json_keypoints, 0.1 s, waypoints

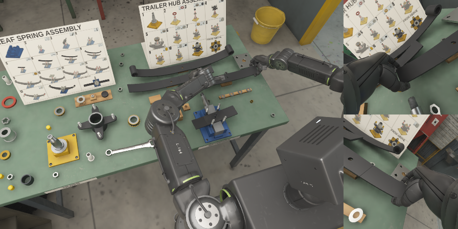R 649 -313 52, 0 14 -99, 100 0 0, 25, tips 12 13 104, 12 63 105, 6 38 53, -9 34 48, -18 34 44. L 648 -31 54, 0 -14 -99, -100 0 0, 25, tips 12 -13 105, 12 -64 105, 5 -37 54, -8 -34 49, -18 -34 44. Base. Camera 41 324 988, 45 -17 -88, -30 -95 3
{"right": {"points": [649.5, -330.0, 171.1, 626.7, -313.1, 52.3, 671.8, -313.0, 52.2], "thumb": [12.5, 12.6, 104.5], "index": [12.2, 62.8, 105.0], "middle": [5.6, 37.7, 53.2], "ring": [-8.5, 34.0, 48.1], "little": [-17.9, 33.8, 43.7]}, "left": {"points": [647.6, -13.9, 172.5, 625.6, -30.9, 53.6, 670.2, -31.0, 53.8], "thumb": [12.2, -13.4, 104.6], "index": [12.0, -63.9, 105.2], "middle": [5.5, -37.3, 53.5], "ring": [-7.9, -33.7, 48.5], "little": [-17.8, -33.7, 43.6]}, "base": [0.0, 0.0, 0.000]}

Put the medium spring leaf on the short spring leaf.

{"right": {"points": [646.5, -327.1, 206.8, 630.2, -310.4, 88.1, 660.5, -310.3, 87.8], "thumb": [14.3, 27.9, 101.6], "index": [13.7, 49.6, 103.3], "middle": [5.6, 37.9, 53.1], "ring": [-7.9, 33.4, 48.6], "little": [-17.6, 33.9, 43.5]}, "left": {"points": [644.1, -11.0, 208.4, 628.8, -28.2, 89.7, 658.9, -27.9, 89.6], "thumb": [13.5, -28.6, 102.0], "index": [14.1, -50.7, 103.3], "middle": [5.5, -37.8, 53.2], "ring": [-8.9, -35.1, 47.2], "little": [-17.6, -34.2, 43.2]}, "base": [-0.2, -0.1, 0.000]}
